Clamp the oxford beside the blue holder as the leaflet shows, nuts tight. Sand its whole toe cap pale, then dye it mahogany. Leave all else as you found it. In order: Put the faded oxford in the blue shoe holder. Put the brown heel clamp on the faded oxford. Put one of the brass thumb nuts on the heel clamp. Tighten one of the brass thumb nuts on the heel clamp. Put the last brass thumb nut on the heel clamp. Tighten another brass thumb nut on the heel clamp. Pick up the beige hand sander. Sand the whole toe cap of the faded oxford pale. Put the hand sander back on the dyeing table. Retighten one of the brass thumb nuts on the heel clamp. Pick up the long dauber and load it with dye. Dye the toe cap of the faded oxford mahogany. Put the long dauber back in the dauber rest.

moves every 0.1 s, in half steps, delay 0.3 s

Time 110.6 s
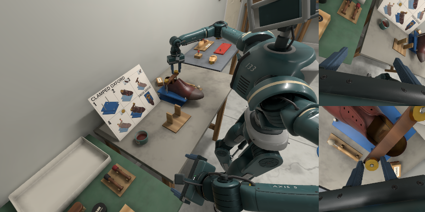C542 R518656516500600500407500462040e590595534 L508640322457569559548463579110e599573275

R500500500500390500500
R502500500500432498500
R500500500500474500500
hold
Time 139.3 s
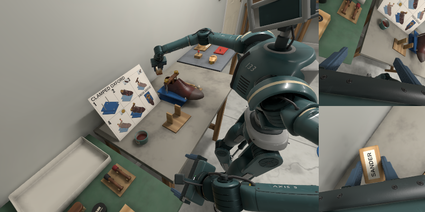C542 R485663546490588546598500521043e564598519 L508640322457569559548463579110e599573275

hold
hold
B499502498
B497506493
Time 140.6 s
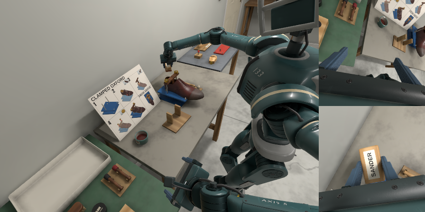C542 R507659545496588547600500509043e582596509 L503640320465569563557463573110e588573262

B482534458
B483531461
B485528466
B487524471
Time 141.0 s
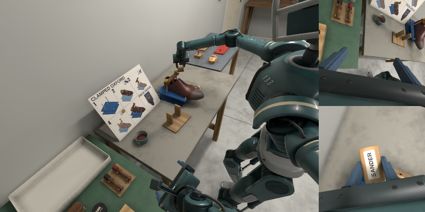C542 R531658540502588547600500496043e601596495 L497640318474569567567463565110e574573249

B490518478
B493512484
B496506491
hold
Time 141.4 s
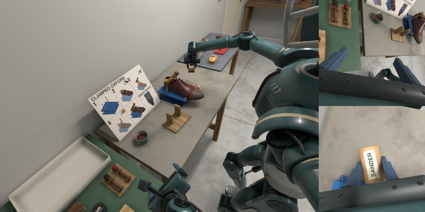C542 R551658534507588547599500485043e617596480 L492640316481569570574463556110e559573239

hold
hold
hold
hold
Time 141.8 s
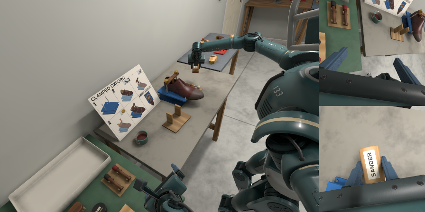C542 R556658532508588547598500482043e619596478 L491640316483569570575463555110e557573238

R499500492501492496500
R499500482499484490500
R498500469500476486500
R496500459499468482500
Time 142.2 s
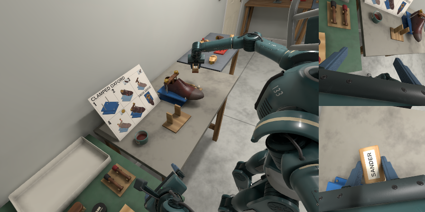C542 R555658532508588547599500483043e618596478 L491640317483569570575463555110e558573238

R493500451499460476500
R492500442500452472500
R491502432499446465500
R490502426499442464500
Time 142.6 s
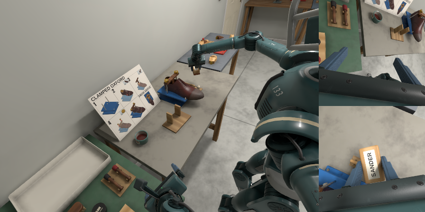C542 R555659525509587548599487504043e620595478 L491640317483569570575463555110e558573238

R489500422499438462500
R491502422497438461500
R491502422498438459500
R491502422498440457500e467482487
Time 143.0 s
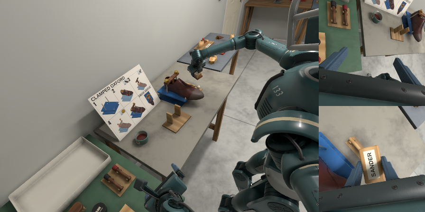C542 R552659510510585552583463543043e619592478 L491640317483569570575463555110e558573238

R491502424498440457500e462480485
R489502422496440457500
R491502422498442457500
R489502422498442457500
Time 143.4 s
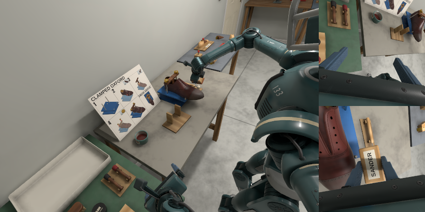C542 R550659493511582556540444573043e614590476 L491640317483569570575463555110e558573238

R484512411490438456500
R488516415490440454500
R491516422493442452500
R490512426495444453500
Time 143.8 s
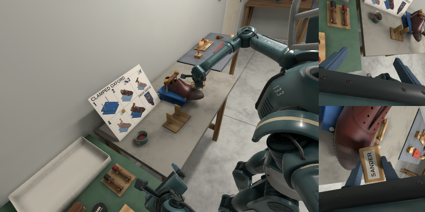C542 R548658477511577562487439578043e605586472 L492639316483569570575463555110e557573238

R491514436497446453500
R495524453496450455500
R497536475497456461500
R497542490497462467500
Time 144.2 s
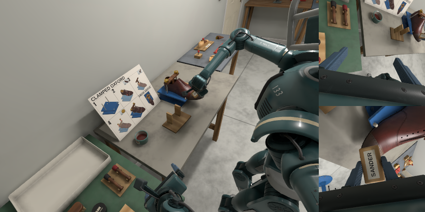C542 R546661458512576564431460560043e592585463 L491640317483569570575463555110e557573238

R498540498498470473500
R500530500499478482500
R500520500500486488500
R500512498499492494500
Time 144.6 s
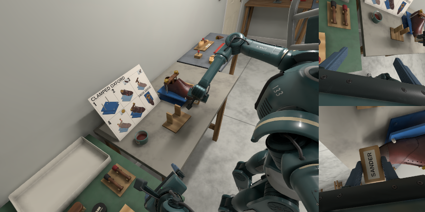C542 R545669455512574566410480539043e588588460 L491640317483569570575463555110e557573238

hold
R500500502500500498500
hold
R500500500
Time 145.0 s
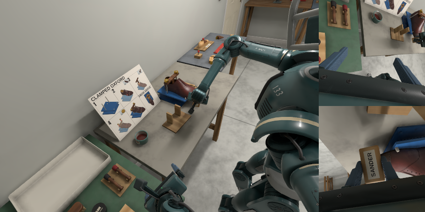C542 R545673455512574567406487531043e586591458 L491640317483569570575463555110e557573238

R502500502
R506504517
R510510530498502500500
R507510525
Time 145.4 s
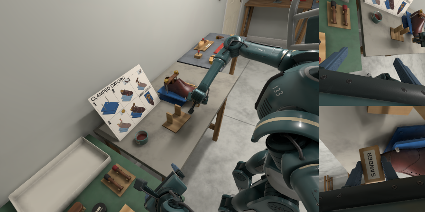C542 R545673455513573567406488531043e586591458 L491640317483569570575463555110e557573238

R500504516498502498500
R480498511497514495500
R468498512495522493500
R493502509500506498500
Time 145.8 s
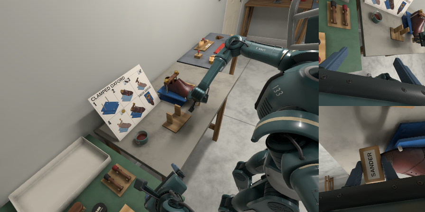C542 R547674460514574566406489532043e589591461 L491640317483569570575463555110e557573238

R530506502505480507500
R554504502509468509500
R554504504507472507500
R514504504502498500500e516514514
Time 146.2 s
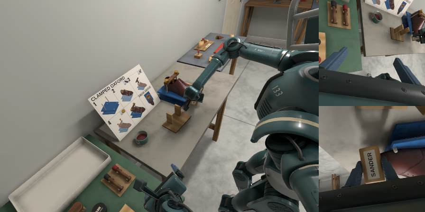C542 R544674460517575564407491536043e586593459 L491640316483569570575462555110e558573238

R471502508497524494500e485534490
R452500511493534489500e467528473
R456498512493530489500
R493502509500508498500
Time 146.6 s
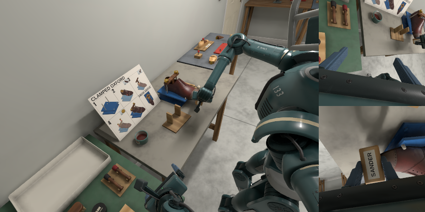C542 R549674460508574567404487526043e593591464 L491640316483569570575463555110e558573238

R530504502505482507500
R554504502509468509500
R554504504507472507500
R513504506502496500500
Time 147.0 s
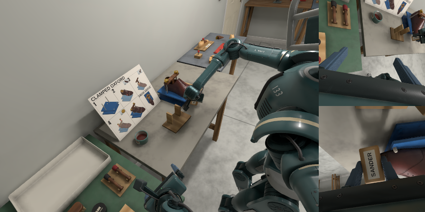C542 R544674460518575564407491536043e587595459 L491640316483569570575463555110e557573238

R473502508497522494500
R452500511493536489500
R456500512493532491500
R493502509500506498500
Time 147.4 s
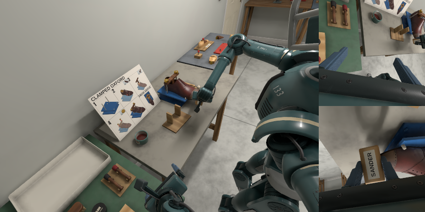C542 R549674460508574567404487525043e593592464 L492639316483569570575463555110e557573238

R532504502505480507500
R554504502509470509500
R552504505507474507500
R513504506502496500500
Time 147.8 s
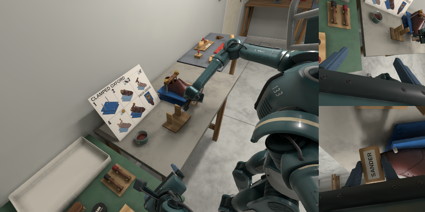C542 R544674460517575564407491536043e587595459 L491640316483569570575463555110e557573238

R473502508497522492500
R452500513493536489500
R456500514493532491500
R492502511500506498500
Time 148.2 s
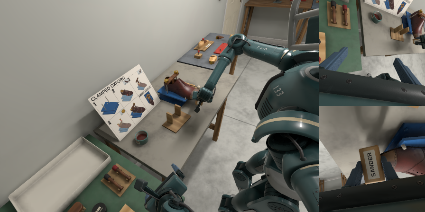C542 R548674460510574567405488528043e591593463 L491639316483569570575463555110e558573238

R532504504505480507500
R556506502509470509500
R554506506509474507500
R513504508502498500500
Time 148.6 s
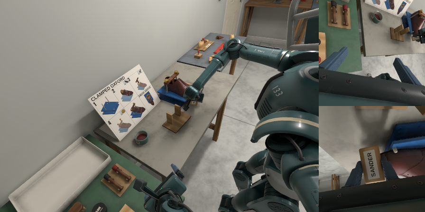C542 R545674460514575565406489532043e589593461 L491640316483569570575463555110e557573238

R472502510495524491500
R452500513493534489500
R458500514493532491500
R492502511500508498500
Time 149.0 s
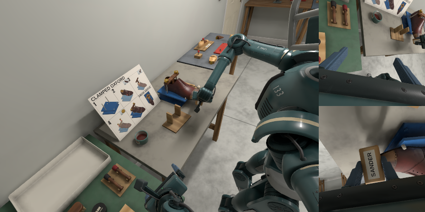C542 R549674460508574567404487525043e593592464 L491639316483569570575463555110e557573238

R528504504505484505500
R532504502505484505500
R517504506
R505504507
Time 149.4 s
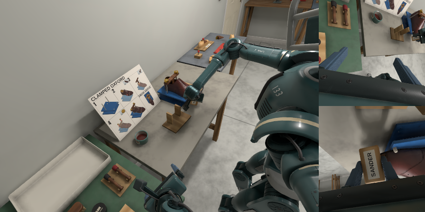C542 R544674460518575564407491536043e587595460 L491640316483569570575463555110e557573238

hold
R505504505500500500500
R506500499502494502500
R509496491504486503500
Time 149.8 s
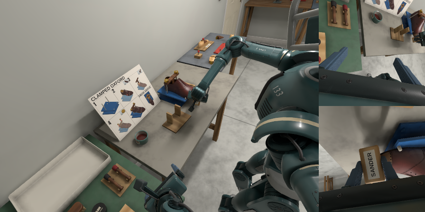C542 R546674460513574566406489531043e590593462 L491640316483569570575463555110e557573238

R511496491505480505500
R514498498507478507500
R516500504507476509500
R516500504505474509500
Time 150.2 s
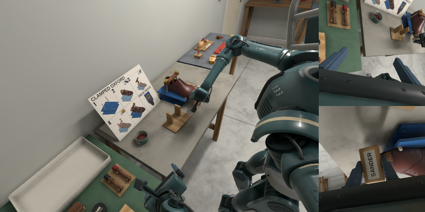C542 R548674459507573568404487524043e591592463 L491640317483569570575463555110e557573238

R516500504505476507500
R512500504505480505500
R510500503503482505500e526510518
R508500503503484505500e526514518
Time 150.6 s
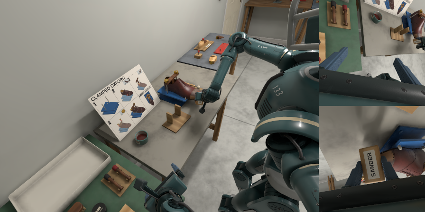C542 R551674460487569571402479503043e596589466 L491640317483569570575463555110e557573238

R505502505503490505500
R499502508
R483498506
R473494504
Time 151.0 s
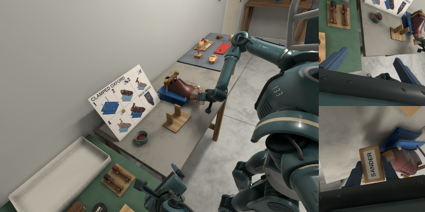C542 R553674461478567571403476492043e600591469 L491639317483569570575463555110e558573238

R491500505
R519506509
R537510511
R537510511
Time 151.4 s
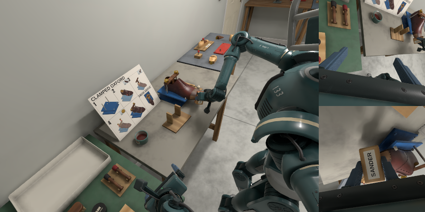C542 R550673461477567570403476491043e599591469 L491640316483569570575463555110e558573238

R509504507
R479496505
R461492503
R465492503
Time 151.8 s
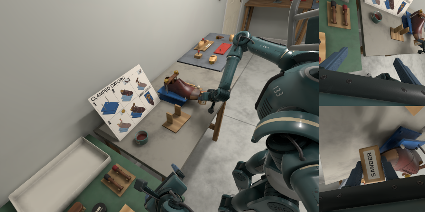C542 R556675461476567570404475491043e602591471 L491640316483569570575463555110e558573238

R491500507
R519506511
R537510511
R535510511
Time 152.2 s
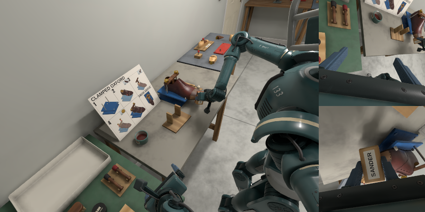C542 R550674461477567570403476491043e599591469 L491640316483569570575463555110e558573238

R507504509
R479496505
R463492505
R465492505
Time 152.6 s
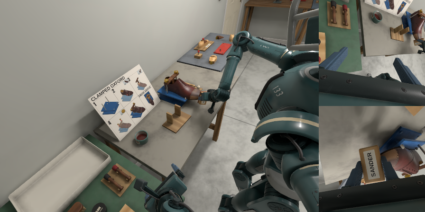C542 R556675461476567570403476491043e602591471 L491640316483569570575463555110e558573238

R491498507
R519506511
R537512511
R535512511
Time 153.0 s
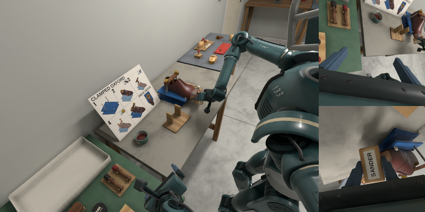C542 R550673461477567570403476491043e600591469 L491640316483569570575463555110e558573238

R507504509
R483496508
R479496507
hold
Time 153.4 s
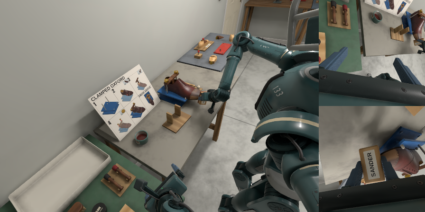C542 R556675461476567570404475490043e602591471 L491640316483569570575463555110e558573238

hold
hold
R498498498
R500496488498502502500
R500494486489502507500
